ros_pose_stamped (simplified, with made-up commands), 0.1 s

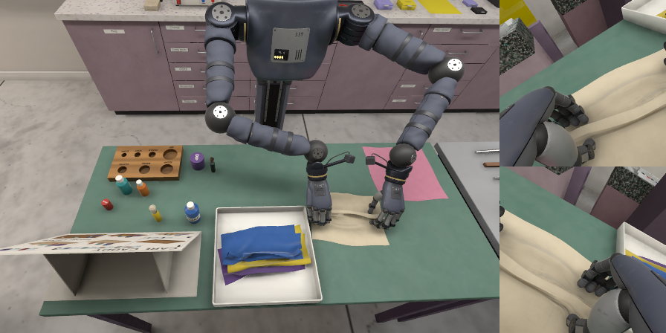R 583 96 15, 6 19 -98, 100 -7 5, 40, tips 16 22 123, 21 77 125, 4 78 125, -13 79 122, -27 81 110. L 599 262 15, 4 -20 -98, -100 7 -5, 26, tips 16 -34 122, 20 -72 125, 4 -78 124, -12 -85 122, -28 -85 109. Base. Camera 978 -197 826, -59 6 -80, 6 100 3
right_pose: {position: {x: 0.5829, y: 0.0962, z: 0.0154}, orientation: {x: -0.727, y: -0.680, z: -0.087, w: 0.046}}
right_gripper: {position: 0.0402}
right_thumb: {thumb_x: 0.0158, thumb_y: 0.0222, thumb_z: 0.1235}
right_index: {index_x: 0.0211, index_y: 0.0770, index_z: 0.1252}
right_middle: {middle_x: 0.0042, middle_y: 0.0778, middle_z: 0.1251}
right_ring: {ring_x: -0.0126, ring_y: 0.0792, ring_z: 0.1217}
right_little: {little_x: -0.0275, little_y: 0.0813, little_z: 0.1095}
left_pose: {position: {x: 0.5986, y: 0.2620, z: 0.0147}, orientation: {x: 0.675, y: -0.731, z: 0.086, w: 0.052}}
left_gripper: {position: 0.0265}
left_thumb: {thumb_x: 0.0164, thumb_y: -0.0335, thumb_z: 0.1215}
left_index: {index_x: 0.0204, index_y: -0.0724, index_z: 0.1246}
left_middle: {middle_x: 0.0039, middle_y: -0.0776, middle_z: 0.1243}
left_ring: {ring_x: -0.0125, ring_y: -0.0848, ring_z: 0.1219}
left_little: {little_x: -0.0276, little_y: -0.0849, little_z: 0.1094}
base: {forward: 0.0000, left: 0.0000, turn_left: 0.000}

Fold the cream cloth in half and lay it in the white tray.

right_pose: {position: {x: 0.5822, y: 0.0961, z: 0.0130}, orientation: {x: -0.726, y: -0.680, z: -0.087, w: 0.046}}
right_gripper: {position: 0.0536}
right_thumb: {thumb_x: 0.0151, thumb_y: 0.0118, thumb_z: 0.1245}
right_index: {index_x: 0.0210, index_y: 0.0795, index_z: 0.1252}
right_middle: {middle_x: 0.0043, middle_y: 0.0809, middle_z: 0.1259}
right_ring: {ring_x: -0.0126, ring_y: 0.0804, ring_z: 0.1217}
right_little: {little_x: -0.0275, little_y: 0.0825, little_z: 0.1095}
left_pose: {position: {x: 0.5978, y: 0.2630, z: 0.0123}, orientation: {x: 0.676, y: -0.730, z: 0.083, w: 0.053}}
left_gripper: {position: 0.0468}
left_thumb: {thumb_x: 0.0149, thumb_y: -0.0156, thumb_z: 0.1245}
left_index: {index_x: 0.0209, index_y: -0.0784, index_z: 0.1257}
left_middle: {middle_x: 0.0039, middle_y: -0.0792, middle_z: 0.1245}
left_ring: {ring_x: -0.0125, ring_y: -0.0772, ring_z: 0.1218}
left_little: {little_x: -0.0276, little_y: -0.0808, little_z: 0.1092}
base: {forward: -0.0001, left: 0.0000, turn_left: 0.001}
